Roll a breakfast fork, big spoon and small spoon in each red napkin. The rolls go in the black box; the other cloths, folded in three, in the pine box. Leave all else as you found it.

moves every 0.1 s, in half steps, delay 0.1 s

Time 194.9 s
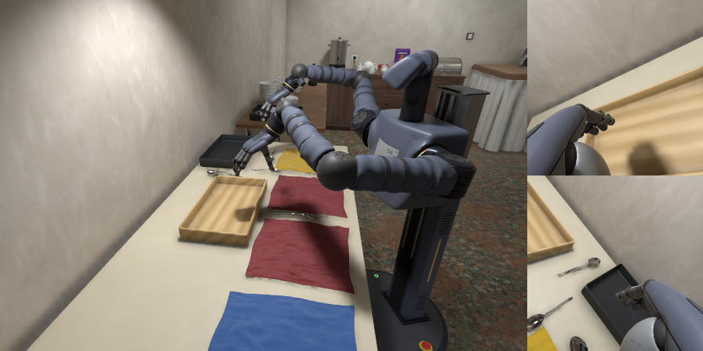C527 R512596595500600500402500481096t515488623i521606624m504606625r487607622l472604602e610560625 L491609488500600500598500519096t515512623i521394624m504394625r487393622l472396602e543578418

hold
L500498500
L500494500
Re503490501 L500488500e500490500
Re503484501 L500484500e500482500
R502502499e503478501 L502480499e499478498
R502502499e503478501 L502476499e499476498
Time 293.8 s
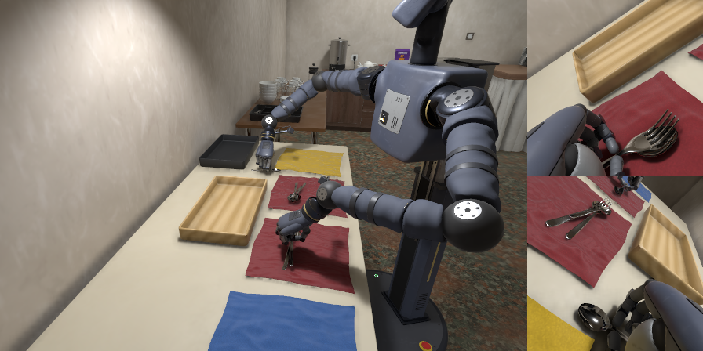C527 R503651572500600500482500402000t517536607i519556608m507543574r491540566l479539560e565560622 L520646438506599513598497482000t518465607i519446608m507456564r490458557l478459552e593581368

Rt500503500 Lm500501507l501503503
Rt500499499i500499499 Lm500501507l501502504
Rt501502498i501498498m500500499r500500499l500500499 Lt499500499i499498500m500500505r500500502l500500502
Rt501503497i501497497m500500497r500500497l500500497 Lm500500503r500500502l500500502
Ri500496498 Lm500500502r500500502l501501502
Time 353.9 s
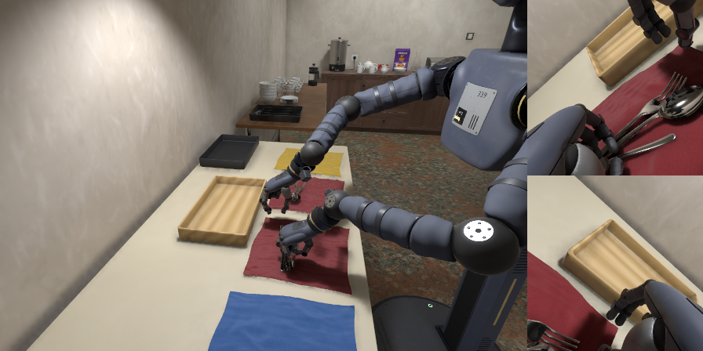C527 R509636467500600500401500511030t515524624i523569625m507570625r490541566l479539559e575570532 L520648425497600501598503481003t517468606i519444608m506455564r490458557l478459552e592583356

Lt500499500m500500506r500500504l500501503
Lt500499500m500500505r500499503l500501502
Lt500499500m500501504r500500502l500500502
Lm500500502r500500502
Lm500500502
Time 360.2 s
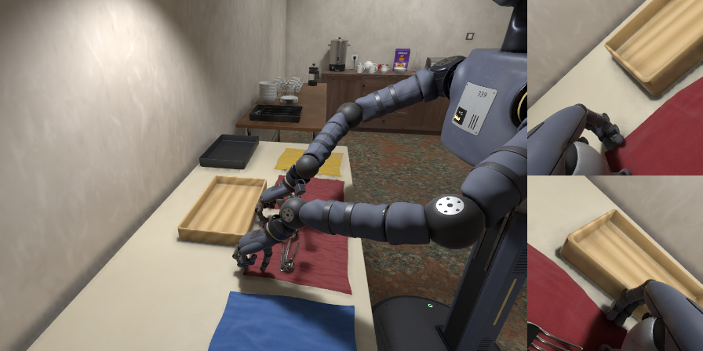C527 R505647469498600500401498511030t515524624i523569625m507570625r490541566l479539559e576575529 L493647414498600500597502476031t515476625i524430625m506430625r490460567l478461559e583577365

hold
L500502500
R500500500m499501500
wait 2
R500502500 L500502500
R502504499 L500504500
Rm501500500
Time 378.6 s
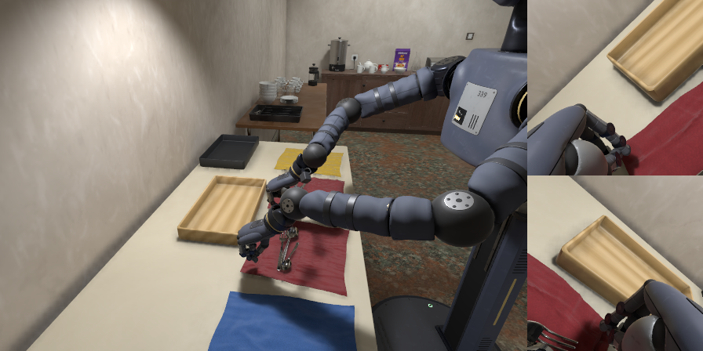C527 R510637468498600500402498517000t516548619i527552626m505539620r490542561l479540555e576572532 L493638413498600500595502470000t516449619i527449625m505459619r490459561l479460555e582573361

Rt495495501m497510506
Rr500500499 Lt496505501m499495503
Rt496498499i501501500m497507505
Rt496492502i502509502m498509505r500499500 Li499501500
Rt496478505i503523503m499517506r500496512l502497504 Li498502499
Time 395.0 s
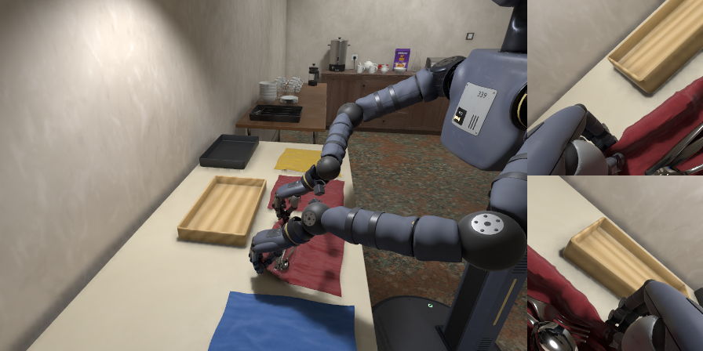C527 R515642467486599502403486517000t516544622i521555626m503552624r488548622l472550609e578576533 L500642411487599504594514469000t514456622i517444626m504449624r487453622l472451609e591578353

R504492500502500508500 L508490498503498510500
R506490499502500511500 L511490498504498511500
R507490500502500511500 L510488497506496513500
R507490500502500511500 L512490497503496512500
R507488500503500512500 L512490497503498512500
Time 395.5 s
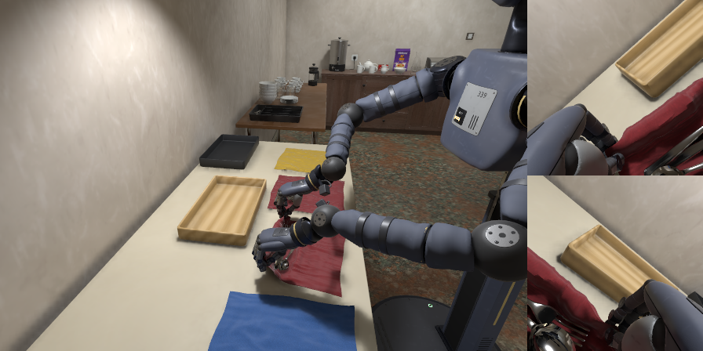C527 R516640467478598504404478517000t516544622i521555626m503552624r488548622l472550609e579577534 L502640410478597507593523472000t514456622i517444626m504449624r487453622l472451609e596581350

R509490499503500512500 L512492497504498514500
R509492499502500515500 L515496498504498514500
R511494498502500515500e502502499 L517496497503496512500
R513494499502500515500 L516496495503496512500
R512494497502500515500 L514498496504498511500
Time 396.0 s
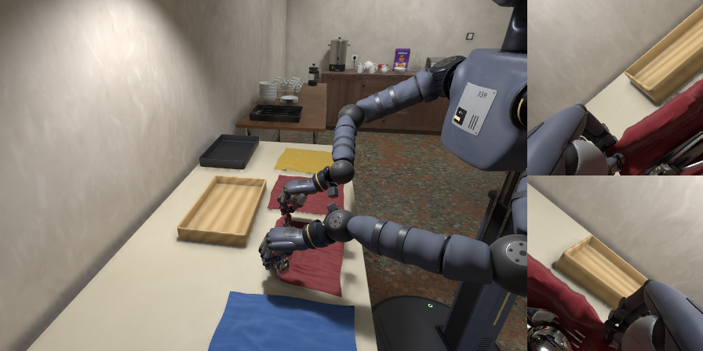C527 R518638467467594506407466516000t516544622i521555626m503552624r488548622l472550609e580578535 L505638410466594509590535475000t514456622i517444626m504449623r487453622l472451609e603586347

R512498500504502514500 L514498496504498511500
R508498498502500511500 L511498498503498510500
R504498500501500506500 L506500499501498506500e511506498
R503498501 L503498501
hold
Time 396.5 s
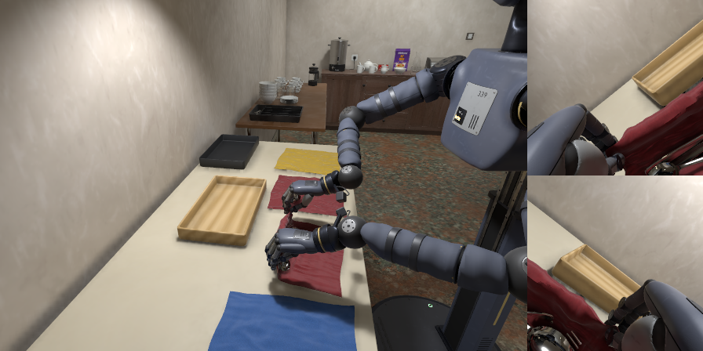C527 R520636466457590508412456516000t516544622i521555626m503552624r488548622l472550609e580580534 L508637409458590511587544478000t514456622i517444626m504449623r487453622l472451609e609590346

hold
hold
hold
R502500499499500503500 L503502501499500503500
R504500500500500504500 L504502500500500504500
R509504499502500508500 L507502500503500510500
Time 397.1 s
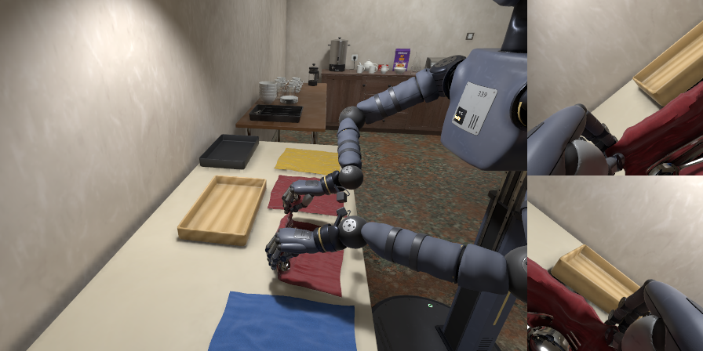C527 R520636466456590508412455516000t516544622i521555626m503552624r488548622l472550609e581580534 L508637409457590510587544478000t514456622i517444626m504449623r487453622l472451609e610590346

R513504499503500512500 L511502498504500514500
R515506498503500517500 L513506499503500517500
R517506497503500517500 L514504496503500517500
R515506498502500515500 L514506496505500516500
R513508499502500515500 L513508499505500516500
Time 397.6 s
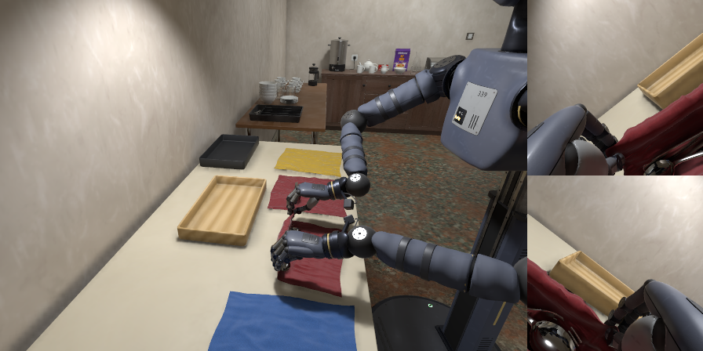C527 R523637466446584510418445515000t516544622i521555626m503552624r488548622l472550609e582583533 L511638409447584513581555480000t514456622i517444626m504449623r487453622l472451609e618597348

R512510497503500512500e503510489 L512510497503500512500
R512510497503500512500e502508487 L511510498502500511500
R512510497502500511500 L509508499502500511500
R512512497502500511500 L512510500503500510500
R511510498502500511500 L511508498503500510500
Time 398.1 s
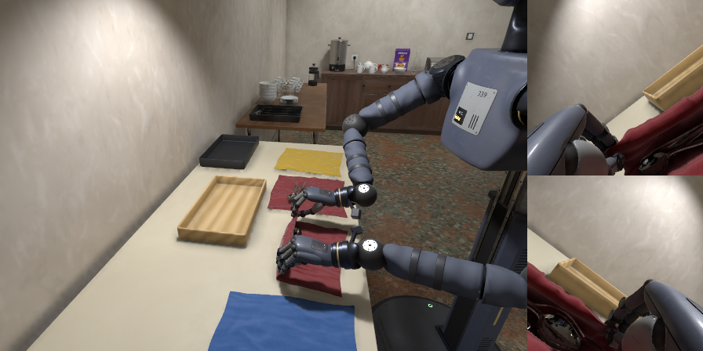C527 R526639465437577511425436514000t516544622i521555626m503552624r488548622l472550609e584586530 L513640408438577515574564481000t514456622i517444626m504450623r487453622l472451609e628605354

R509508499501500509500 L510508497502500508500
R509506499501500506500 L506508499501498506500
R506506499 L503506498500498504500
hold
hold
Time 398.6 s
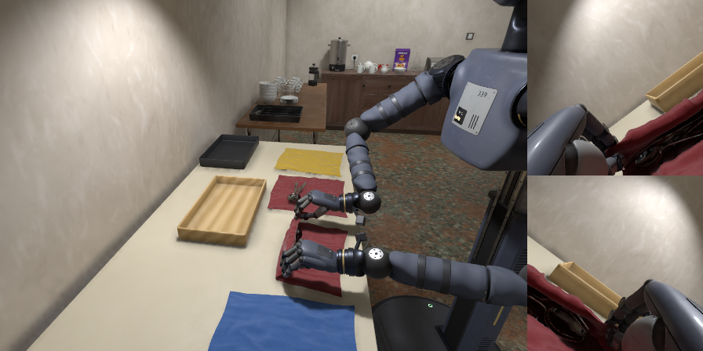C527 R528641465432572512429431513000t516544622i521555626m503552624r488548622l472550609e585589528 L515642408433572516570569483000t514456622i517444626m504450623r487453622l472451609e636612362

hold
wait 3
L501500502
R503502501 L503500501
R504504500 L504502500
R507504500 L506504499
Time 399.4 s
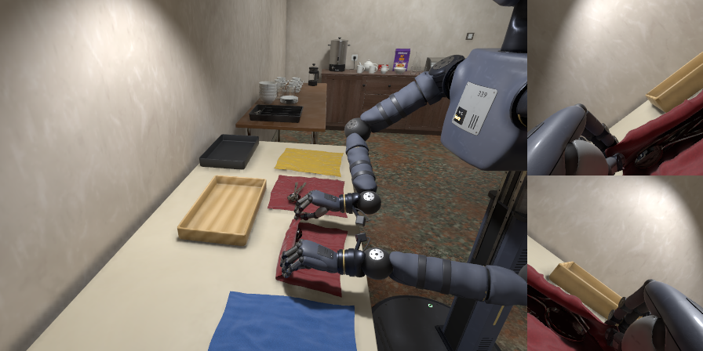C527 R528642465432572512429431513000t516544622i521555626m503552624r488548622l472550609e585589528 L515642408433572516570569483000t514456622i517444626m504450623r487453622l472451609e636612363

R509504499 L509504499
R509506499 L508504498
R508506498 L508504498
R508506498 L509506499
R506504499
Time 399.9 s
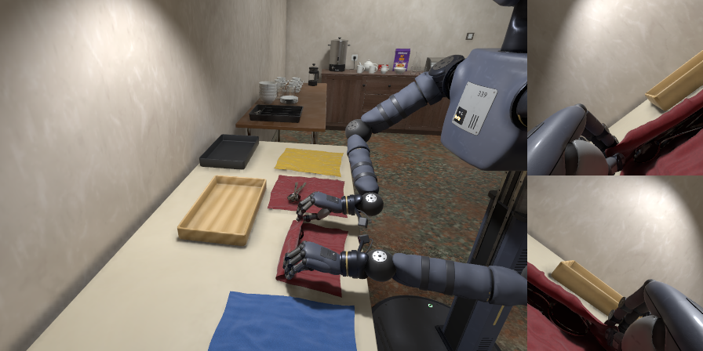C527 R530643464432572512429431513000t516544622i521555626m503552624r488548622l472550609e586590528 L517643407433572516570569483000t514456622i517444626m504450623r487453622l472451609e639613363

R504502500 L503502501
hold
hold
hold
hold
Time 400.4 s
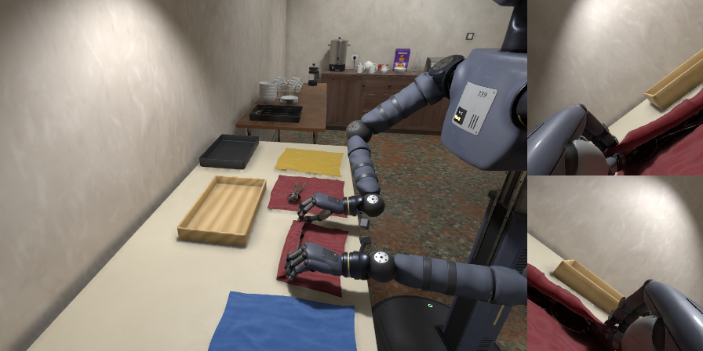C527 R531644464432572512429431513000t516544622i521555626m503552624r488548622l472550609e587591527 L518644407433572516570569483000t514456622i517444626m504450623r487453622l472451609e640613364

hold
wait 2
Rt502517492i498486494m501496498r499501500l500502500 Lt503482492i503517493m501502499r500498500l500498500
Rt501503498i499497498m501504500r499507500l499508501 Lt502496498i503507497m500494501r500492500l499493500
Rt500487502i500509500m500513501r499517500l499517501 Lt500513501i503492499m500487501r499482500l499484501
Rt500481503i501513500m500515501r500515500l500518500 Lt499519502i502488499m500484501r499478502l500481500
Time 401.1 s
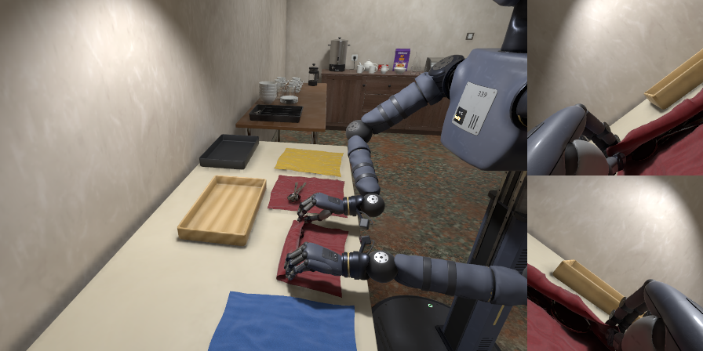C527 R531644464432572512429431513000t515544621i520556626m504554625r487552622l471554610e587591527 L518644407433572516570569483000t516456622i520443626m504447624r487448622l472446609e640613364

Rt500479503i501514500m500513501r501509499l501512499 Lt499521502i501486499m500485501r500486500l501487500
Rt500489501i500507500m500506500r501507500l501506499 Lt500510501i501492500m500493501l501493499
Rt500497500r500505500 Li500498501
hold
Li500501500m500501500
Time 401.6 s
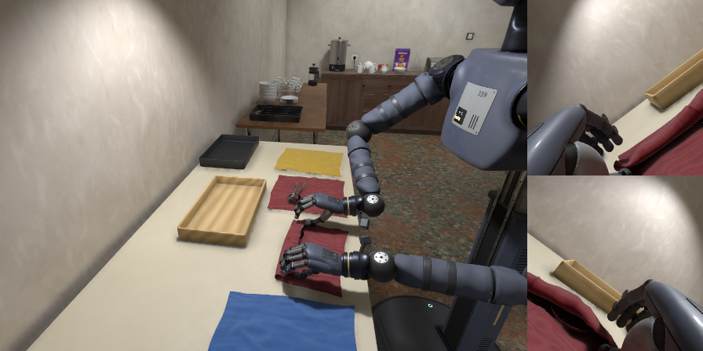C527 R531644464432572512429431513029t515525624i521569625m504569625r488568622l472570609e587591527 L518644407433572516570569483030t515475624i521431626m504431625r487431622l472430609e640613364

hold
hold
hold
R503498501 L503498498
R506496499499500498500 L508496498499502498500
R512494497500500496500 L512492497499502494500e487476452
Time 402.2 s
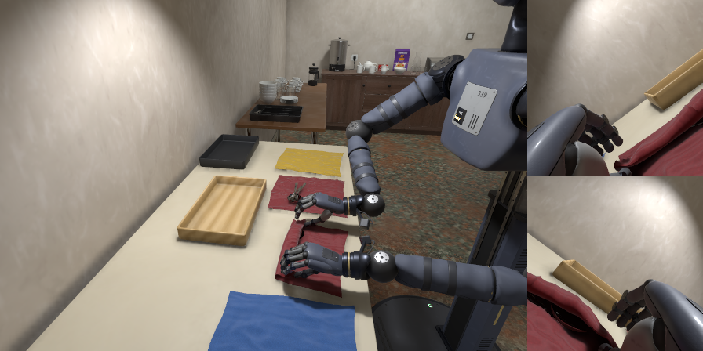C527 R531643464432572512429431513028t515525624i521569625m504569625r487569622l472570609e587591528 L519644407433572516570569483029t515475624i521432625m504432625r487431622l472429609e640613364

R516492495499500494500 L514490496498500492500e484470442
R511494496499500494500 L511494496e490478464
Le497492488
hold
hold
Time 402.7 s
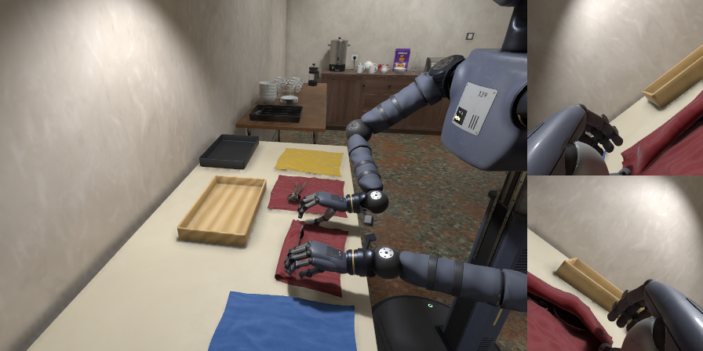C527 R534642463435575511426434513028t515525624i521569625m504569625r487569622l472570609e586590529 L521642406436575516573566482029t515475624i521432625m504432625r487431622l472429609e638608355

R508494498499500494500t500496500i500504500m500504500r500504500l500505500 L506490499499500494500t500505500i500495500m500495500r501495500l500495500
R518488491498502485500t500488500i500512500m500512500r500512500l501512500 L515486493498502485500t500513500i500486500m500486500r501488500l500486500
R523484488495502477500t500481500i500519500m500517500r500516500l500517500e491488505 L519484489493502476500t500519500i500481500m500481500r501485500l501484500
R522484487494502471500m500515500r500514500l501513500e490486506 L520486490492504472500r500487500
R522484487495502468500r500509500e492488507 L520486490492504467500r500491500
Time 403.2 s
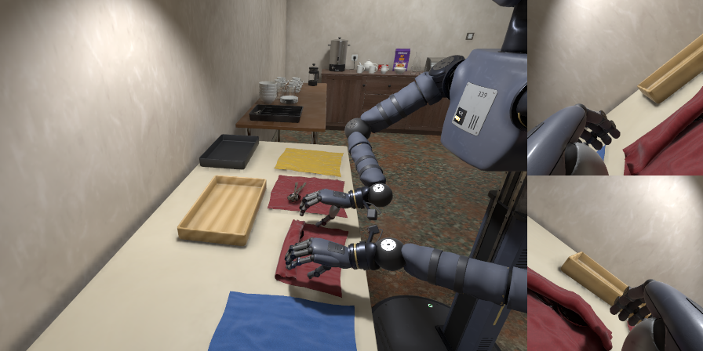C527 R538640462445583510419444516056t515511625i521583626m504582625r487582622l472585609e586589529 L524640405445583514580557479059t515490624i521416626m504416625r488418622l472414609e632600345

R523484488494502466500e496492505 L518486491491504466500t500503500
R525486487494502466500l500502499e495492503 L519486489489504467500
R524488486492502467500 L520488490492504467500
R527492483492502467500 L522494489492504467500
R528500485495502468500l500499500 L524500490491504466500
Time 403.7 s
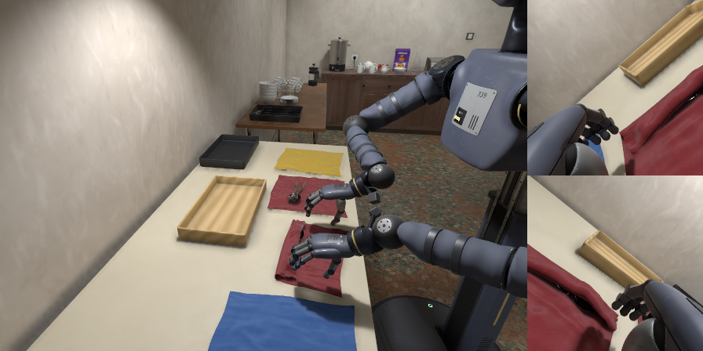C527 R545637458472596505406472520067t515505624i521588625m504588625r487588622l473590608e584587531 L531637402472596508592529473068t515495624i521412625m504412625r488411622l473412609e620582333

R530508484495502468500l500498501 L527508491490504468500
R528514485494502471500 L525512492491504470500
R523516488494502478500 L521516492493504476500
R516518492495502484500l500501500 L516518495495504484500
R510522497e502502496 L511522498498502492500
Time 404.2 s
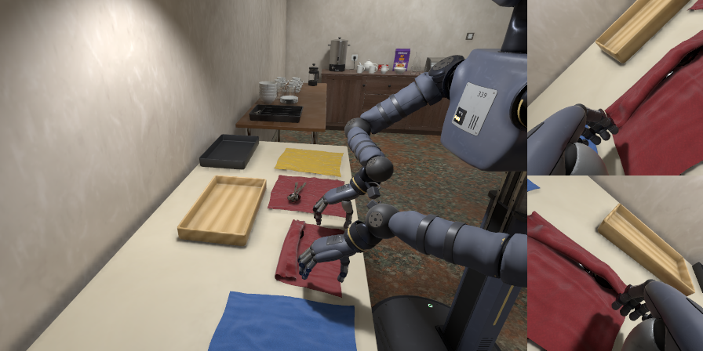C527 R553640454497600500403497522067t515505624i521588625m504588625r487588622l473589609e586589529 L538640399497600501595503468068t515495624i521412625m504412625r488411622l473412609e614575331

R503522498500500496500 L504520500500500496500
R502516499l500501500 L502516499
R502510499 L500510500
R500504500
L501502502
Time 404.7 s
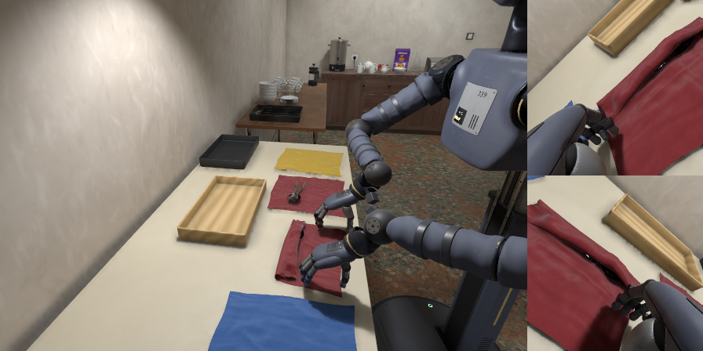C527 R555645453500600500403500523067t515505624i521588625m504588625r487588622l472590609e586590528 L539644399500600500595500467068t515495624i521412625m504412625r488411622l473412609e614575332

hold
hold
R503502501 L502500499
R504504500501500502500 L504504500499500503500
R509506499 L507506500500500504500
R509508499499500503500 L507508500
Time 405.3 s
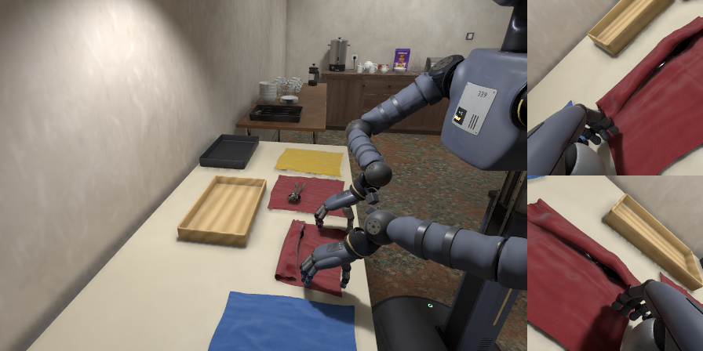C527 R555645453500600500403500523067t515505624i521588625m504588625r487588622l472590609e587590528 L539645399500600500595500468068t515495624i521412625m504412625r488411622l473412609e614576332

R506508499 L504508500
R502510499 L502510499
R500510500 L500510500
R500510500 L500510500
R500506500 L501506502
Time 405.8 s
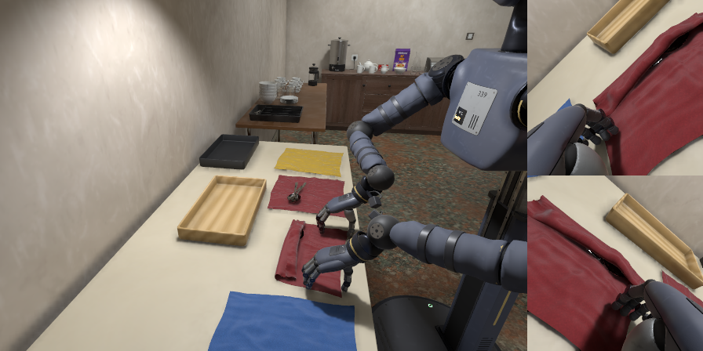C527 R556647453499600500403499523067t515505624i521588625m504588625r487588622l472590609e588592528 L540647399498600500595502467068t515495624i521412625m504412625r488411622l473412609e615577332

R501506502 L500504500
L500506500
hold
R500506500m500501500
Lt501499501m500499500
Rt500505500i500496500m500496500r500496500l500497500 Lt501494500i500505500m500504500r500503500l500503500
R498506501t500506500i500495500m500495500l500496500 L497506499m500505500r500504500l500505500
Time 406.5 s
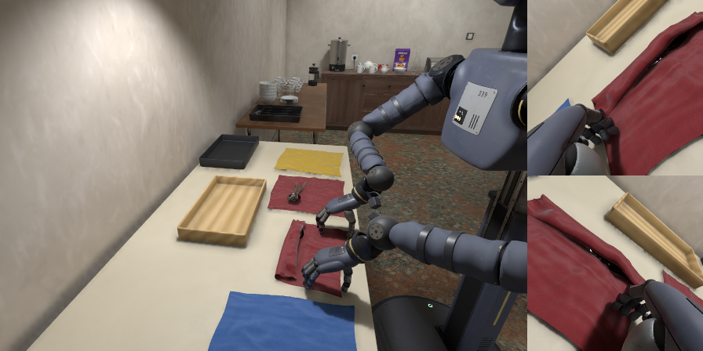C527 R556648453499600500403499523068t515505624i521588625m504588625r487588622l472590609e588592528 L540648399498600500595502467068t515495624i521412625m504412625r488411622l473412609e615577333

R495506503i500495500r500495500l500497500 L496506500i500505500m500505500r500504500
R492506502t500506500i500495500m500495500r500495500l499501499 L492506502t500494500i500505500m500505500r500505500l499504500
R490506503i500495500m500495500r500495500l499503498 L492506502t500494500i500505500m500505500r500505500l500504500
R490504503t500506500i500495500m500495500r500495500 L492506502t500494500i500505500m500505500r500505500l500504500
R490504503t500506500i500495500m500496500r500495500l499508498 L492506502t500494500i500505500m500505500r500505500l500504500
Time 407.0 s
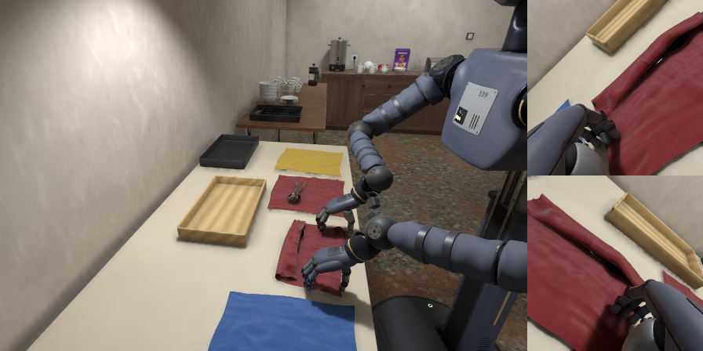C527 R555648453499600500403499523058t515508624i521581625m504582625r487581622l473582611e588592528 L539648400499600500595501467058t515492624i521420625m504419625r488418622l472419609e614578333

R492504502t500506500i500495500m500496500r500495500 L492506502t500494500i500505500m500505500r500505500l500504500
R492504502t500506500i500495500m500496500r500494500 L492506502t500494500i500505500m500505500r500505500l500505500
R490506503t500506500i500495500m500496500r500494500 L492506502t500494500i500505500m500505500r500505500l500505500
R490506503i500495500m500496500r500494500 L493506500t501494500i500505500m500504500r500506500l500505500
R490506503t501506500i500495500m500496500r500494500 L493506500t501494500i500505500m500504500r499506500l500505500
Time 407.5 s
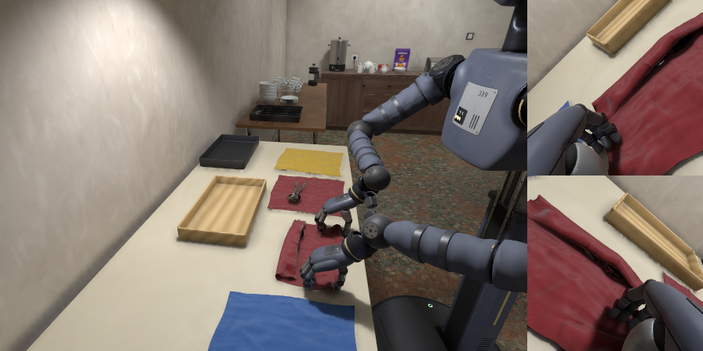C527 R553648454499600500403499522047t514512624i521574625m504575625r487573622l472590609e587591528 L538648400499600501595502467047t514489624i521427625m504426625r488426622l473426609e613578334

R490506503i500495500m500496500r500494500 L491506501t501494500i500505500m500504500r499506500l500505500
R491506505t501505500i500495500m500496500r500494500 L491506501t500494500i500505500m500504500r500506500l500505500
R491506505t500505500i500495500m500496500r500494500 L492506502t500494500i500505500m500504500r500506500l500505500
R490506503t500506500i500495500m500496500r500494500 L492506502t500494500i500505500m500504500r500506500l500505500
R492506502i500495500m500496500r500494500 L492506502t500493500i500505500m500504500r500506500l500505500
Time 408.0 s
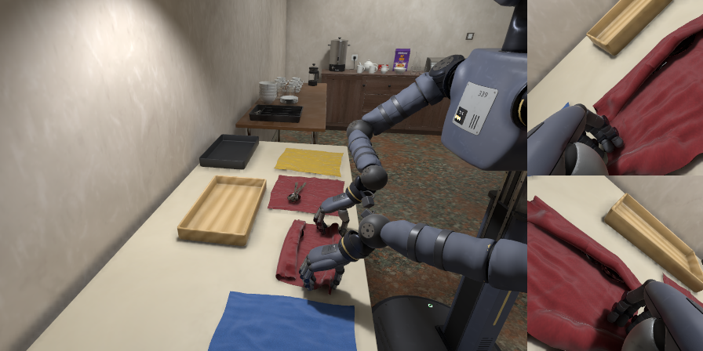C527 R552648454499600500403499522038t515515624i521566625m504569625r487564622l472590609e587591529 L536648401499600500595502467036t515485624i521434625m504433625r487435622l472434609e612578335

R492506502t500506500i500495500m500496500r500494500 L492506502i500505500m500504500r500506500l500505500
R490506503t500506500i500495500m500496500r500494499 L492506502t500493500i500505500m500504500r500506500l500505500
R490506503t500506500i500494500m500496501r500494499 L491508501t500493500i500505500m500504500r500506499l500506500
R491506505t500506500i500494500m500496501r500494500 L491508501t500493500i500505500m500504500r500506499l500506500
R491506505t500507500i500494500m500495500r500495500 L491508501t500492500i500506500m500504500r500506500l500506500
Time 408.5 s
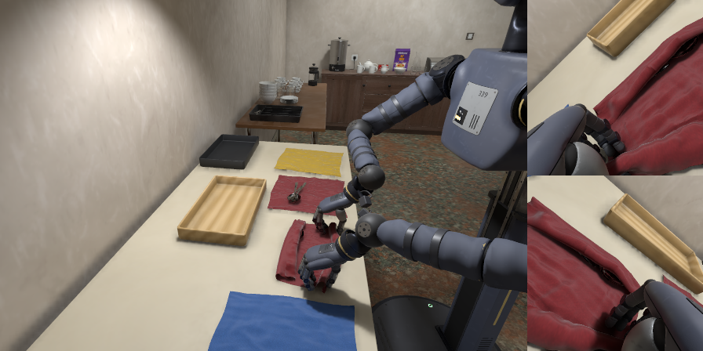C527 R550648454499600499403499522027t515519625i521559626m504563625r487554621l472590609e587591529 L534648401499600501595502467025t515480624i521442626m504439625r487444622l472442609e611579336

R490506503t500507500i500494500m500494500r500495500 L492508502t500491500i500506500m500504500r500505500l501506500
Rt500507500i500494500m500494500r500496500 Lt500491499i500506499m500505500r500505500l501505500
Rt500508500i500493499m500495500 L497508499t501490499i500506498m500505500
Rt501508499m500494499 Lt501490499i500505499m500505500
Rt501509500m500494500 Lm500505500
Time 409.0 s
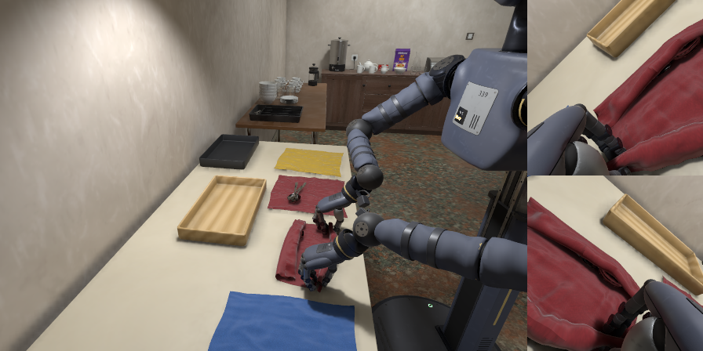C527 R549648455499600500403499522013t514524625i521550625m504555626r487547622l472590609e587590529 L533648402499600500595501467009t514473625i521451625m504446625r487452622l473451610e610579337

Rt500508499m500495500 Lt500493500m500505500
Rt500507499m500496500 Lt500493500m500505500
Rt500508499 Lt500493500
Rm500498500 Lt500492500
Rt500506500 Lt500491499
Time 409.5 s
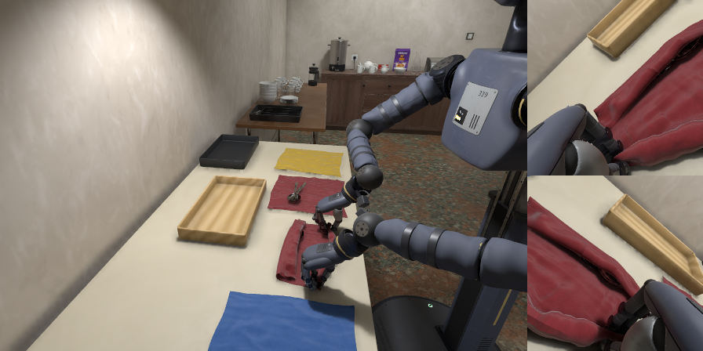C527 R549648455499600500403499522000t515533625i521547624m504547625r487547622l472590609e587590529 L533648402498600501595502467000t515466625i521452625m504453626r487453622l473451609e610579337

Rt500507500i500502501 Lt500490499
Lt501489498
Rt500509499 Lt501487496i499504498m500503498
Rt500510499 Lt502477491i498511495m501506496
Lt504468485i498517493m501509495
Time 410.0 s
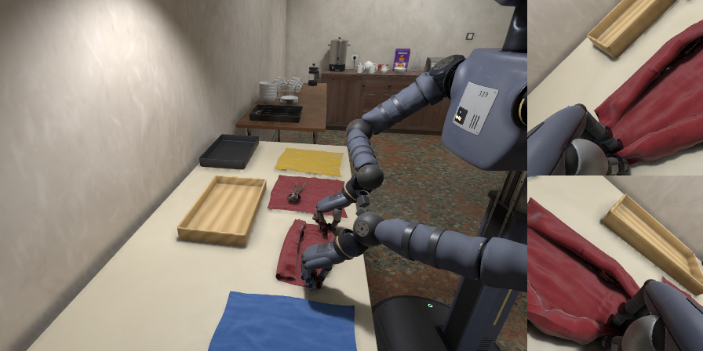C527 R549648455499600500403499522000t515536626i521551626m504547626r487547622l472590609e587590529 L533647402498600501595502467000t515462626i522450626m504452626r487453622l473451609e610579337

Rt501512496i499493498m500497498 Lt504467484i498518492
R498508504t502523491i499487495m501493496
Rt504532485i498481492m501491495l501499500
Rt504533485m501491495 Lt505468485
Rt504532485
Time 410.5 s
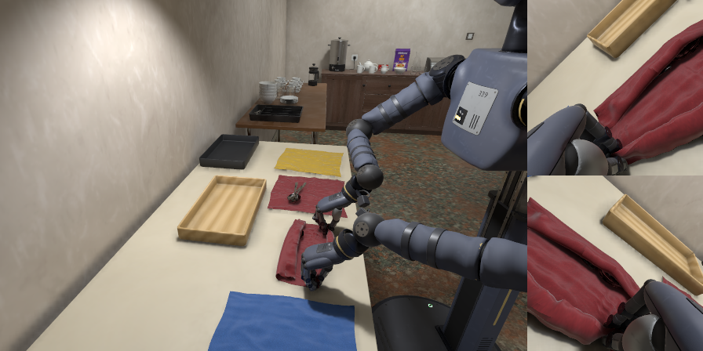C527 R549648455498600500403499522000t515539626i522550626m504548626r487547622l472590609e587590529 L533648402498600501595502467000t514461625i520449626m503452626r487453622l473451609e610579337

Rl500498501
hold
hold
Rl500501500
hold
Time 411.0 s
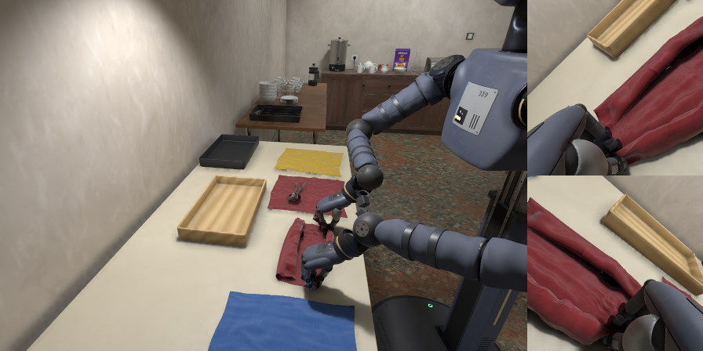C527 R549648455498600500403499522000t514539625i521550626m502548626r488547622l472588610e587590529 L533648402498600501595502467000t514461625i521449626m503452626r487453622l473451609e610579337

R498504504 L497506499
R498500504e493494500 L497502499
R495492503 L496498500e495492499
R495484503 L496492500
R497478502 L497486502499500498500
R497478502501500497500 L499484503
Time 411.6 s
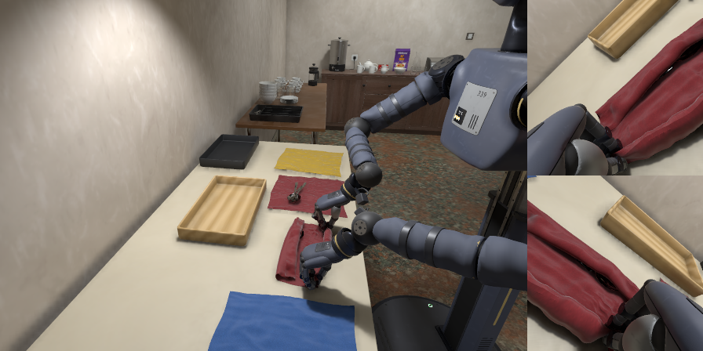C527 R548645455499600500403499523000t514540625i521550626m502548626r488547622l472588610e585589529 L532647402499600500595501467000t514461625i521449626m503452626r487453622l473451609e609578336

R497478502 L497482502499500498500
R492478502499500498500 L494482501499500498500
R489478504500500496500 L490484503500500496500
R488480507499498494500 L490486506499500494500
R485480509498498492500 L485486507498498492500
